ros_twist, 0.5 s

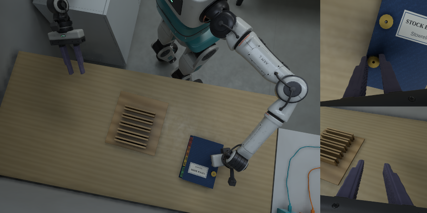R 606 12 225, 34 69 -64, 84 -53 -13, 41. L 268 666 46, 0 0 -100, 90 -43 0, 23. Base. Camera 476 479 1106, -10 -16 -98, -84 54 0

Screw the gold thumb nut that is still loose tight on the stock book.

right_twist: {linear: {x: 0.000, y: 0.000, z: 0.000}, angular: {x: 0.00, y: 0.00, z: 0.00}}
right_gripper: {position: 0.041}
left_twist: {linear: {x: -0.001, y: 0.000, z: 0.000}, angular: {x: 0.02, y: 0.00, z: -2.02}}
left_gripper: {position: 0.000}
cmd_vel: {linear: {x: 0.000, y: 0.000}, angular: {z: 0.000}}
